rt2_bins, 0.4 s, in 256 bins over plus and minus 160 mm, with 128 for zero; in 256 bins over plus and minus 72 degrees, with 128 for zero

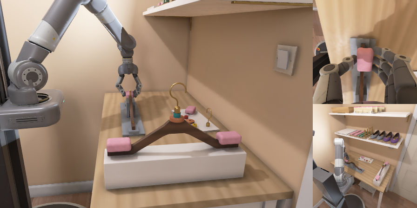R 503 325 87, 4 0 -100, 99 -10 4, 39, tips 0 -32 175, 30 30 178, 0 30 178, -30 30 178. Base. Camera 292 -1016 470, 26 91 -32, 96 -26 2

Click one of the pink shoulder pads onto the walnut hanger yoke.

0 124 131 123 128 128 128 214 128 128 128 128 128 128 128 128 128 128 128 128 128 128 128
